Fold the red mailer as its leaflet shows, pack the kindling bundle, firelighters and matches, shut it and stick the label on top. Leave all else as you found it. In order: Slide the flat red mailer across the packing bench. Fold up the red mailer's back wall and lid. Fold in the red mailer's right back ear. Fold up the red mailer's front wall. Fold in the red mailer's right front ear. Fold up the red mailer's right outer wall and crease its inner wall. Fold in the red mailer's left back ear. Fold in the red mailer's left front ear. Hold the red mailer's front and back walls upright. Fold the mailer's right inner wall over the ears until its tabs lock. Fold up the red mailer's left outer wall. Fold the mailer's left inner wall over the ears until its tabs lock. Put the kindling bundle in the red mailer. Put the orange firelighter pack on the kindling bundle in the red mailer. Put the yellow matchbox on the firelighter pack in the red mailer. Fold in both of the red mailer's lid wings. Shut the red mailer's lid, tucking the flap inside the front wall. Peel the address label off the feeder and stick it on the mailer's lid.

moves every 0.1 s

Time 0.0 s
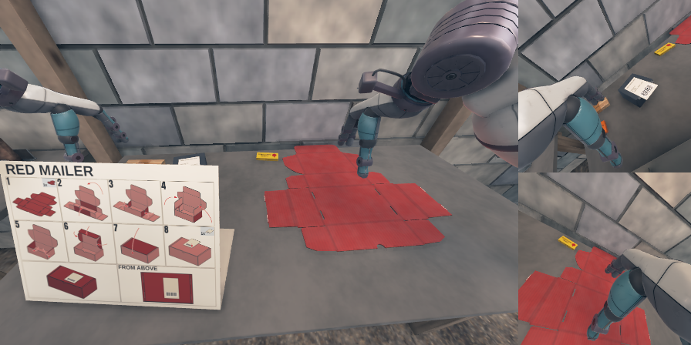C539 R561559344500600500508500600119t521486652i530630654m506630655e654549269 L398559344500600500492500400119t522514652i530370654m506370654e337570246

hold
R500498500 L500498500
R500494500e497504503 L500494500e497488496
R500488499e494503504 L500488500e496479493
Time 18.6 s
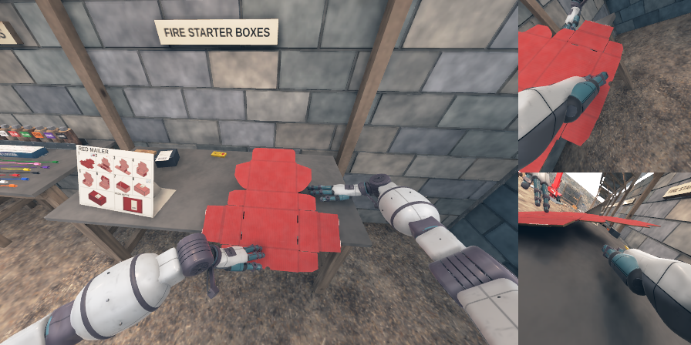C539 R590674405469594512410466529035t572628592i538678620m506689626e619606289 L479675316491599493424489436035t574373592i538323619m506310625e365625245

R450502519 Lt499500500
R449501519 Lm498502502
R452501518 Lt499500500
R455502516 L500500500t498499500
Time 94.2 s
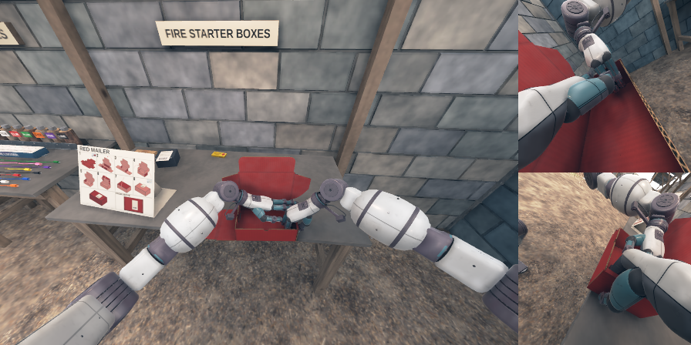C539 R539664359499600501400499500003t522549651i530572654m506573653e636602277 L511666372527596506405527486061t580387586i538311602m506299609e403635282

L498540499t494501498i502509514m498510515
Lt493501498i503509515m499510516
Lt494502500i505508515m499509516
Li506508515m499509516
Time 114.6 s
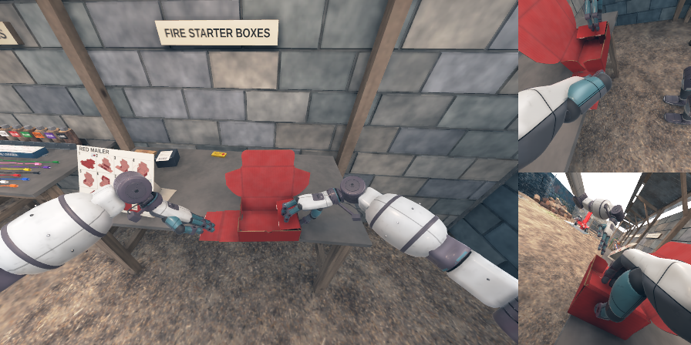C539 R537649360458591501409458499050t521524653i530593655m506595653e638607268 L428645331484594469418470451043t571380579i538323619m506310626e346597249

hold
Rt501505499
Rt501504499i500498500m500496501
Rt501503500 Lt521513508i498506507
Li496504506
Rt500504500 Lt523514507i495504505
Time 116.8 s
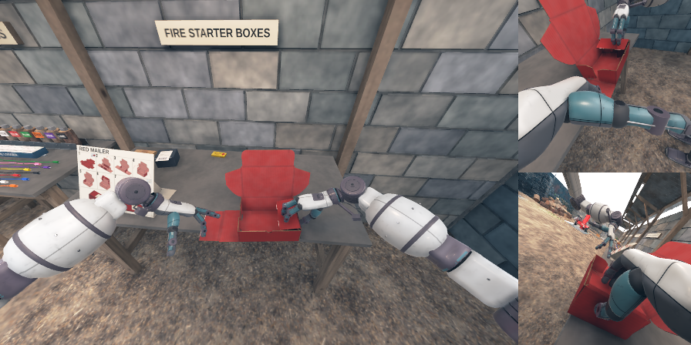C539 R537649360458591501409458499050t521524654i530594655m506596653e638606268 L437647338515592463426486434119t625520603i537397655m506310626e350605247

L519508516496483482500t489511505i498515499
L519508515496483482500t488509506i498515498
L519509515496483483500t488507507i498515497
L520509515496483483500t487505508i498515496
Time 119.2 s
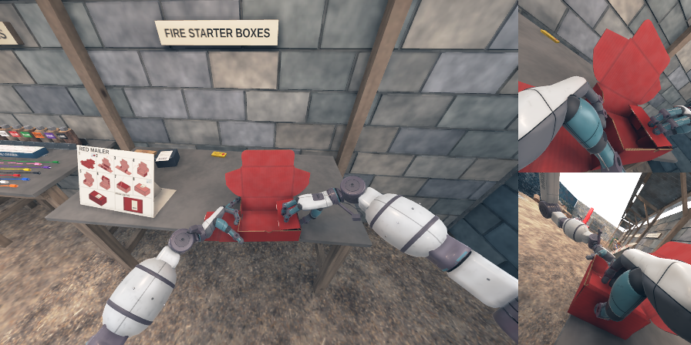C539 R537649360458591501409458499050t521524654i530594655m506596653e638606268 L484657363596529505504504400119t524537641i528463614m506310626e395650228

L509503504500501500500t500502499i500500496
Lt501501499i500500496
Rt501504499m500497501 L506502502i500500496
R499511499499500498500t501505499i500499500 Li500499496
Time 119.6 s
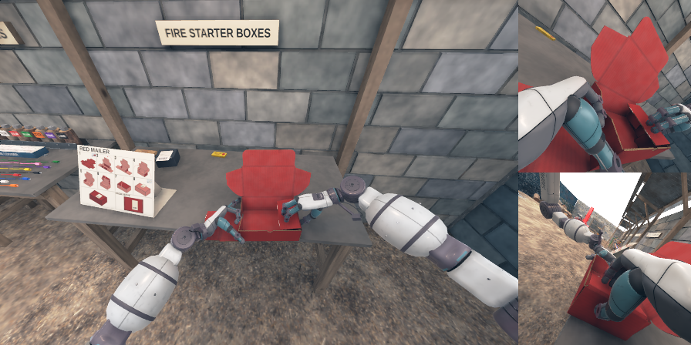C539 R537649361458591501409458499051t521523654i530593655m506596653e638606268 L486657364596529502501504400119t524539639i528463608m506310626e395650230

Ri500498500 L505503502t496499501i500499496
Rt501506499m500495500 Lt497498501i500499496
Rt501507499i500497499 Lt497497502i500499496
Rm500495500 Lt502500501i500499496m500508508
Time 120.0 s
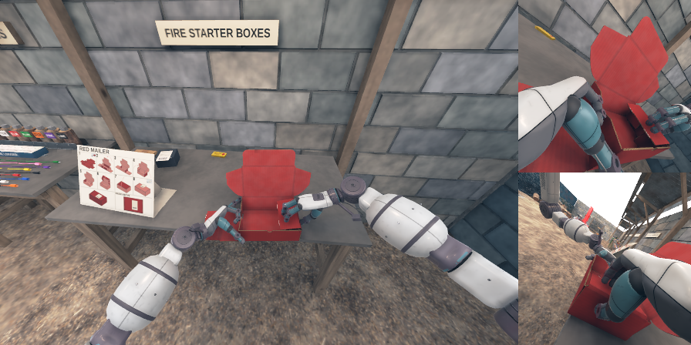C539 R537649361458591501409458500051t521523653i530594655m506596654e638606268 L486657364596529501500504400119t523538640i528462603m506310626e395650230

Lt506499501i500499496m500513513
Ri500497500 Lt511491505i500499496m500513513
Lt510482508i500499496m500512510
Lt505476511i500498496m499509507
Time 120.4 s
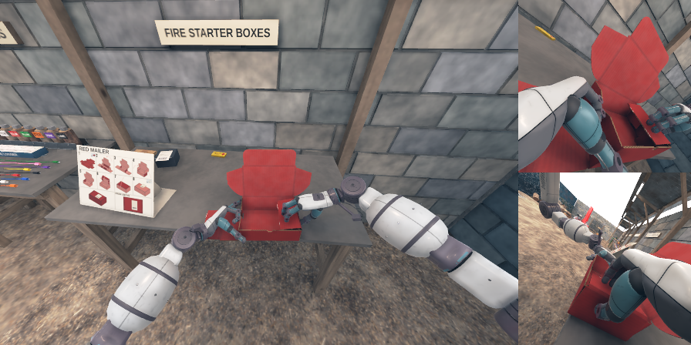C539 R538649360458591501409458500051t521523653i530593654m505596654e638606267 L486657364596529502501504400119t527533644i528460597m506322638e396650229

Lt502478510i500498496m499510507
Lt499480508i500498496m499513509
Li500498496m500515510
Li500498496
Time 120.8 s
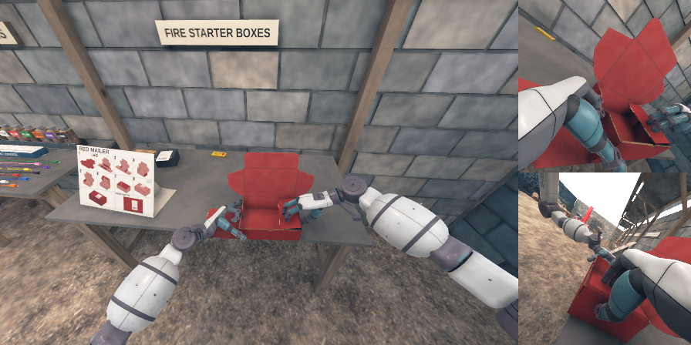C539 R538649361458591501409458500052t521522653i529593654m505596654e639606267 L486657364596529502501505400113t525525648i528458593m505325640e396650229

Lt502486505i501498496
hold
hold
hold
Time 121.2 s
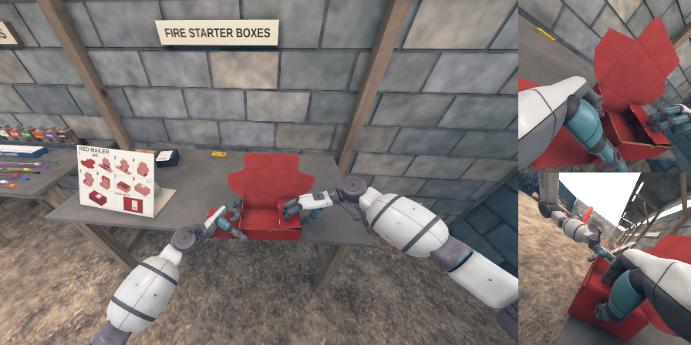C539 R538649361459591501409459500052t521522653i529593654m505595654e639606267 L486657364596529503501505400113t525525648i529456588m505327641e396650229

hold
hold
hold
hold
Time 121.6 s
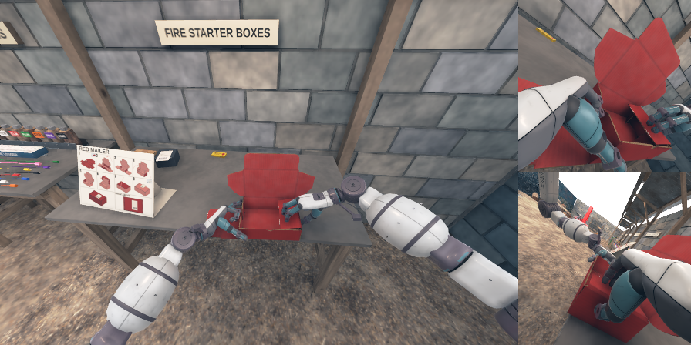C539 R538649361459591501409459500052t521522653i529593654m505596654e639606267 L486657364596529503501505400112t525524648i529456588m505327642e396650229

hold
Lt499509496i500498497m500489491
Lt499512494m500487488
Lt499512494i500497497m501487488
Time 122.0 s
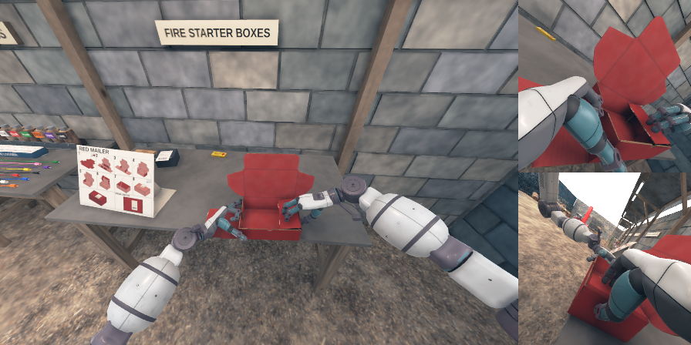C539 R538649361459591501409459500052t521522653i529593654m505596654e638606267 L486657364596529503502504400119t525530646i529454585m505317633e396650229

Lt500512493i500497497m500491490
Lt501510493i500497497m500497498
Lt502509494i500497497m500501501
Li501497497m500503504
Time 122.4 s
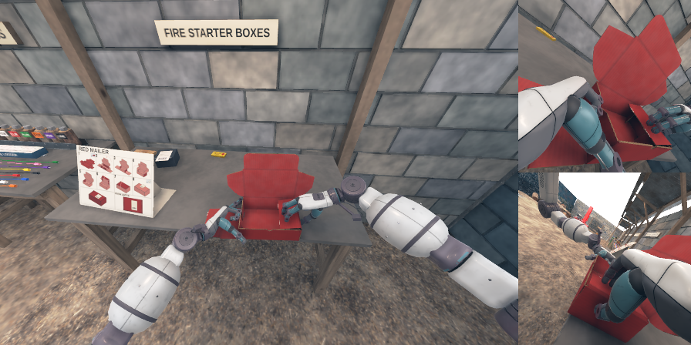C539 R537649361458591501409458500052t521522653i529593654m505596654e638606267 L487657364596529503502504400119t526540639i529450582m505314631e396651229

Lt500501500m500501501
Lt500499501m500496496
Lt499499501m500495494
Lm501495494
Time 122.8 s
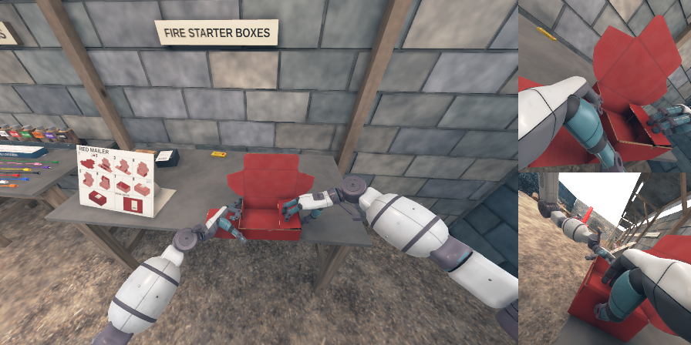C539 R538649361458591501409458500052t521522653i529593654m505596654e638606267 L487657364596529504503504400119t526538641i530448580m505312628e396651229

Lt499500500m501499498
Lm501501501
L500502502501503500500t500499500m500502502
L500504504503506500500m500502502
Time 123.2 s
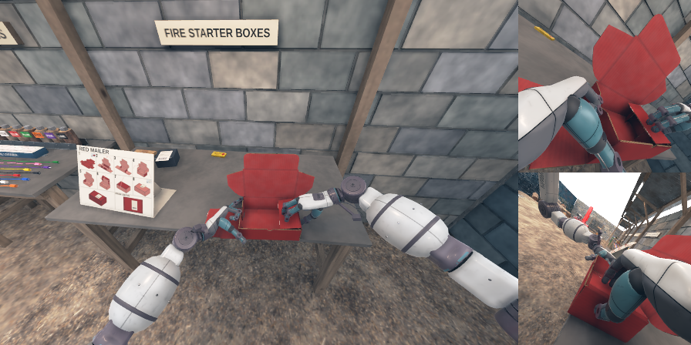C539 R538649361458591501409458500052t521522653i529593654m505596654e638606267 L487658364596529501500505400119t525538641i530448580m506312628e396651230

L500505505504507500500
L500505504503506499500t499500501
Lt499500501
L500501502501501500500t496501499
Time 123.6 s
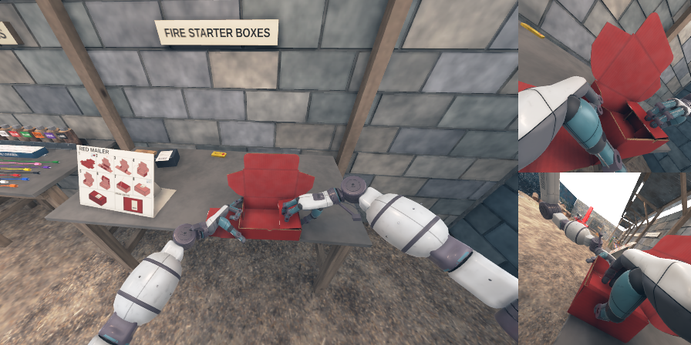C539 R538649361458591501409458500052t521522653i529593654m505596654e638606267 L487659365596528496493510401119t525531645i530448580m506314629e398651233

Lt489506494
Lt488506494
Lt497504497
Lt507502500
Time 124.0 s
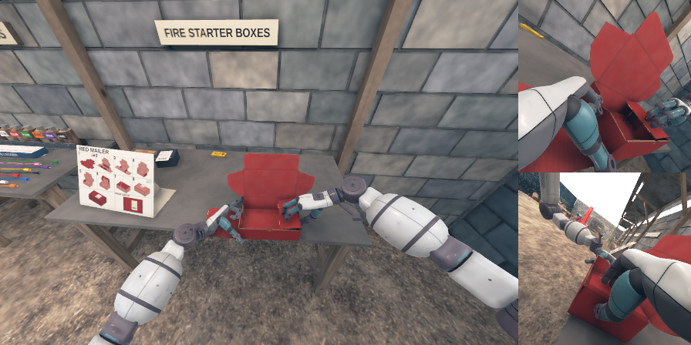C539 R537649360458591501409458500052t521522653i529593654m505596654e638606267 L487659365596529496493510401119t516539639i530448580m506314629e398651233

Lt507500502m500512511
Lt504498502
Lt500499501m500511510
Lt497502498m500510507
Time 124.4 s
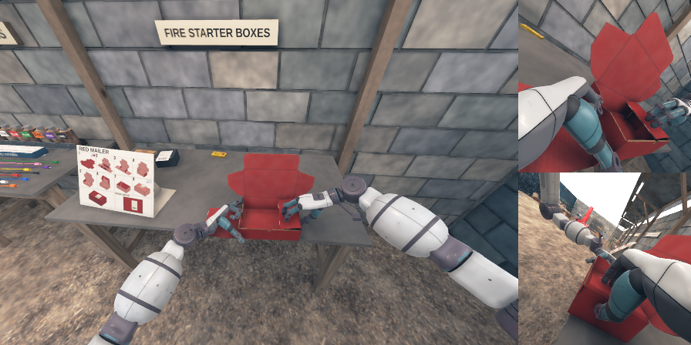C539 R538649360458591501409458500052t521522653i529593654m505596654e638606267 L487659365596529496493510401119t521536642i530448580m506323638e398651233

Lt495502498m500512509
Lt494503497
L501502499
Lt495500499
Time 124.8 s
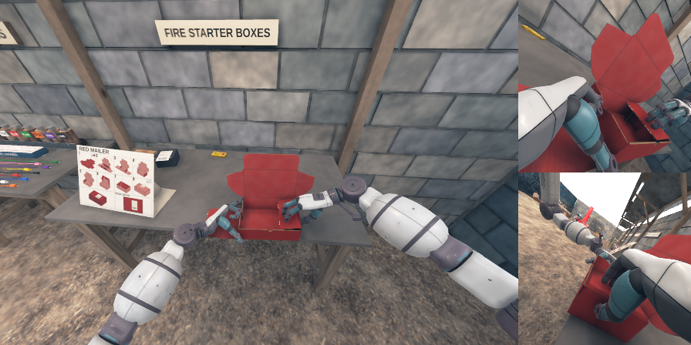C539 R538649360458591501409458500052t521522653i529593654m505596654e638606267 L486659366596529497494510401119t516538639i530448580m506328642e398651233

Lt498498501m500507505
Lt503498502
Lt505499502
Lt505500501
